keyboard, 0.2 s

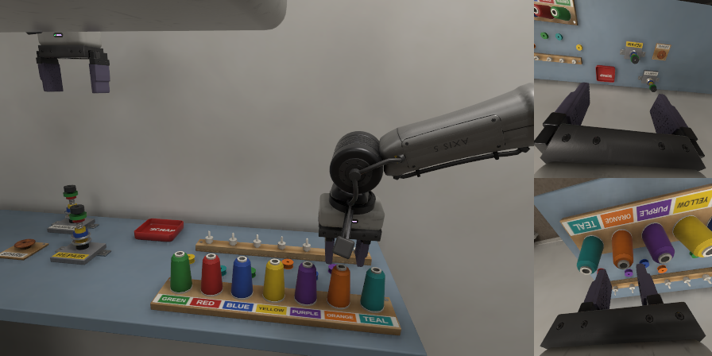R 139 273 506, 3 97 23, -99 0 12, 41. L -365 10 653, 0 100 0, -98 0 20, 94. Base. Camera 378, 1 27 96, 100 -2 0

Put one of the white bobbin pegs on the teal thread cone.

R> d17 r9 w38 k3 j1 x11
